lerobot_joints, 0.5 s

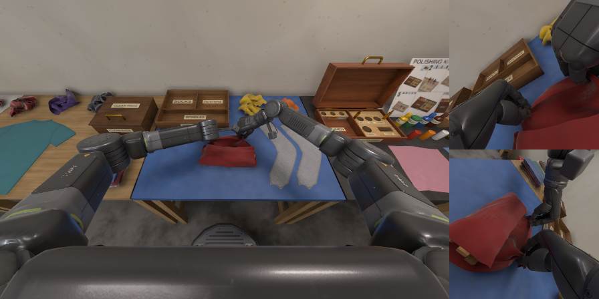R joints 60 28 -69 69 91 -57 -66, 550 -94 49, 20 0 -98, 1 100 0, 0, tips 17 44 125, 21 57 125, 3 50 127, -12 47 122, -27 48 110. L joints 64 21 -88 86 25 -72 83, 547 53 41, 7 0 -100, -99 -11 -7, 0, tips 15 -40 125, 21 -53 126, 4 -49 125, -12 -47 122, -27 -49 110. Torso joints 362. Base. Head 0 54. Camera 68 -1 623, 58 0 -82, 0 -100 0
{"right_j1.pos": 59.7, "right_j2.pos": 28.4, "right_j3.pos": -68.7, "right_j4.pos": 68.8, "right_j5.pos": 90.7, "right_j6.pos": -56.6, "right_j7.pos": -66.3, "right_grip.pos": 0, "right_thumb_x.pos": 17.1, "right_thumb_y.pos": 43.7, "right_thumb_z.pos": 125.2, "right_index_x.pos": 20.8, "right_index_y.pos": 57.2, "right_index_z.pos": 125.1, "right_middle_x.pos": 3.4, "right_middle_y.pos": 50.0, "right_middle_z.pos": 127.0, "right_ring_x.pos": -12.4, "right_ring_y.pos": 47.3, "right_ring_z.pos": 121.8, "right_little_x.pos": -27.3, "right_little_y.pos": 48.5, "right_little_z.pos": 109.7, "left_j1.pos": 63.7, "left_j2.pos": 21.2, "left_j3.pos": -87.7, "left_j4.pos": 86.3, "left_j5.pos": 24.5, "left_j6.pos": -71.8, "left_j7.pos": 83.1, "left_grip.pos": 0, "left_thumb_x.pos": 14.9, "left_thumb_y.pos": -39.8, "left_thumb_z.pos": 124.9, "left_index_x.pos": 20.6, "left_index_y.pos": -53.0, "left_index_z.pos": 126.3, "left_middle_x.pos": 3.7, "left_middle_y.pos": -48.7, "left_middle_z.pos": 125.3, "left_ring_x.pos": -12.5, "left_ring_y.pos": -46.8, "left_ring_z.pos": 121.7, "left_little_x.pos": -27.2, "left_little_y.pos": -49.4, "left_little_z.pos": 109.6, "t1.pos": 362.0, "forward.pos": 0.0, "left.pos": 0.0, "turn_left.pos": 0.0, "pan.pos": 0.0, "tilt.pos": 54.5}

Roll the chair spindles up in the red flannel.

{"right_j1.pos": 58.3, "right_j2.pos": 32.2, "right_j3.pos": -69.3, "right_j4.pos": 77.5, "right_j5.pos": 85.9, "right_j6.pos": -52.3, "right_j7.pos": -62.0, "right_grip.pos": 0, "right_thumb_x.pos": 17.1, "right_thumb_y.pos": 66.7, "right_thumb_z.pos": 115.5, "right_index_x.pos": 20.2, "right_index_y.pos": 47.3, "right_index_z.pos": 121.5, "right_middle_x.pos": 4.6, "right_middle_y.pos": 40.8, "right_middle_z.pos": 122.4, "right_ring_x.pos": -12.4, "right_ring_y.pos": 47.5, "right_ring_z.pos": 121.8, "right_little_x.pos": -27.2, "right_little_y.pos": 48.5, "right_little_z.pos": 109.7, "left_j1.pos": 63.5, "left_j2.pos": 23.3, "left_j3.pos": -88.0, "left_j4.pos": 90.9, "left_j5.pos": 21.8, "left_j6.pos": -72.6, "left_j7.pos": 84.2, "left_grip.pos": 1, "left_thumb_x.pos": 16.9, "left_thumb_y.pos": -62.1, "left_thumb_z.pos": 115.8, "left_index_x.pos": 19.6, "left_index_y.pos": -37.7, "left_index_z.pos": 120.0, "left_middle_x.pos": 4.5, "left_middle_y.pos": -42.7, "left_middle_z.pos": 122.2, "left_ring_x.pos": -12.5, "left_ring_y.pos": -47.5, "left_ring_z.pos": 121.6, "left_little_x.pos": -27.1, "left_little_y.pos": -49.4, "left_little_z.pos": 109.6, "t1.pos": 362.0, "forward.pos": -0.1, "left.pos": 0.0, "turn_left.pos": 0.0, "pan.pos": 0.0, "tilt.pos": 54.4}
